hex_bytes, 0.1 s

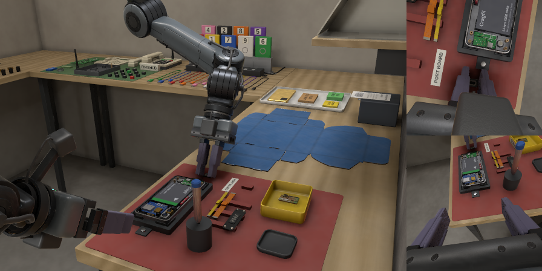R -166 323 494, 36 57 73, 90 1 -44, 90. L -3 408 796, -22 87 -45, -90 0 44, 19. Base. Camera 426, -1 37 93, 100 2 0

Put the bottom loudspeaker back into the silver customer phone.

8008008008008008000BC8338007A9800800800DB0800800800
